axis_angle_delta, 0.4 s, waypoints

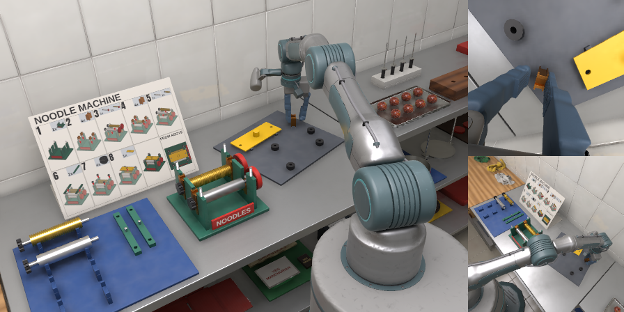R 666 -424 36, 0 -1 -100, 72 70 0, 28. Base. Camera -326 705 928, 62 -54 -57, -68 -73 -5

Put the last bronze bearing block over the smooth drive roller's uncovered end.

position: 0.0 0.0 0.0; rotation: 0.12 0.12 -0.99 0.5; gripper: 0.0
base: 0.0 0.0 0.0
